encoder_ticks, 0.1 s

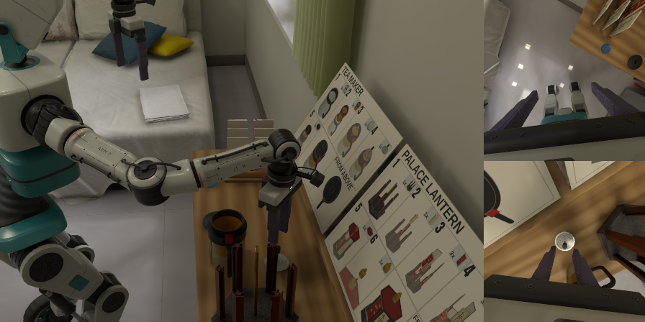R joints 57 78 -40 57 75 -101 -131, 382 -684 104, 0 1 -100, -96 -28 0, 40. L joints 133 2 -95 77 -47 97 -105, 370 -48 341, 0 0 -100, 0 -100 0, 128. Torso joints 335. Base. Camera -274 -1300 926, 54 63 -56, 76 -65 0
2696,2934,1595,2696,2900,897,554,40,3562,2076,963,2920,1510,3149,851,128,335,0,0,2048

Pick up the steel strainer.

2682,2935,1594,2696,2907,912,553,40,3562,2075,963,2920,1510,3149,851,128,335,0,0,2048
